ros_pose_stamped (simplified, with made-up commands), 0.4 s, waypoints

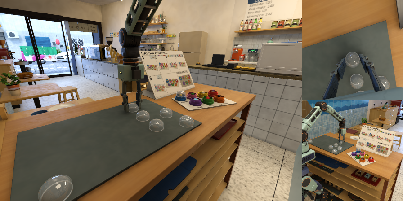R 618 -22 33, 0 0 -100, -7 -100 0, 51. Base. Camera 135 304 272, 69 -63 -35, -67 -74 1
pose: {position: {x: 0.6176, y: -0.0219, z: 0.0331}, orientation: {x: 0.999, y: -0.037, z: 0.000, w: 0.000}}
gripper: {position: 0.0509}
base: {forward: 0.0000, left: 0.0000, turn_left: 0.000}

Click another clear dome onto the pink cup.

pose: {position: {x: 0.6113, y: -0.0477, z: 0.0955}, orientation: {x: 0.999, y: -0.055, z: 0.002, w: 0.001}}
gripper: {position: 0.0466}
base: {forward: -0.0001, left: 0.0000, turn_left: 0.000}
